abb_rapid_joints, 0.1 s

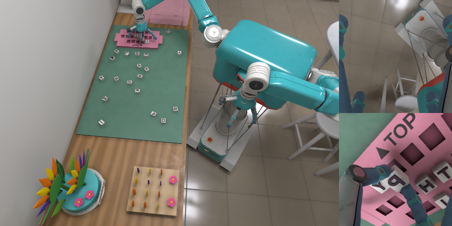R joints 72 140 -105 96 -63 65 -71, 115 -721 53, 1 0 -100, -85 -52 -1, 22, tips 0 -17 123, 89 0 114, 0 18 123, -89 0 114. L joints 124 37 -78 83 -58 97 -16, 417 34 271, 0 0 -100, 0 -100 0, 126, tips 0 73 123, 73 0 123, 0 -73 123, -73 0 123. Torso joints 337. Base. Camera 929 49 983, -42 -28 -86, -58 82 2
T_ROB_R: MoveAbsJ [71.6,140.3,-105.1,95.6,-62.8,65.2,-71.2], vmax, fine, tool0;
T_ROB_R: g_MoveTo 21.6;
T_ROB_R: Set_thumb [0.0,-16.7,123.3];
T_ROB_R: Set_index [88.9,0.0,113.9];
T_ROB_R: Set_middle [0.0,18.3,123.2];
T_ROB_R: Set_ring [-89.0,0.0,113.8];
T_ROB_L: MoveAbsJ [123.8,37.5,-78.1,83.0,-57.6,97.3,-15.8], vmax, fine, tool0;
T_ROB_L: g_MoveTo 126.1;
T_ROB_L: Set_thumb [0.0,72.7,123.1];
T_ROB_L: Set_index [72.8,0.0,123.1];
T_ROB_L: Set_middle [0.0,-72.8,123.1];
T_ROB_L: Set_ring [-72.8,0.0,123.1];
Set_torso [336.7];
Set_base [0.0,0.0,0.0];

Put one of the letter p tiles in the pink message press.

T_ROB_R: MoveAbsJ [71.6,139.8,-106.1,96.0,-62.9,63.9,-70.8], vmax, fine, tool0;
T_ROB_R: g_MoveTo 7.0;
T_ROB_R: Set_thumb [0.0,-13.7,121.6];
T_ROB_R: Set_index [89.0,0.0,113.8];
T_ROB_R: Set_middle [0.0,13.4,121.3];
T_ROB_R: Set_ring [-88.7,0.0,114.1];
